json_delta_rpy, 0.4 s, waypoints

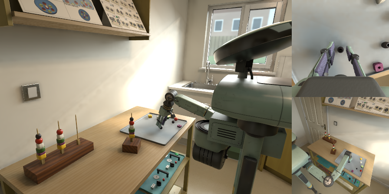R 645 -415 46, 32 -11 -94, -33 -94 0, 35. Base. Camera 131 656 574, 50 -82 -27, -85 -52 1

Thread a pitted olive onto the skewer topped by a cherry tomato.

{"arm": {"position": {"x": -0.1, "y": -0.4, "z": -16.7}}}
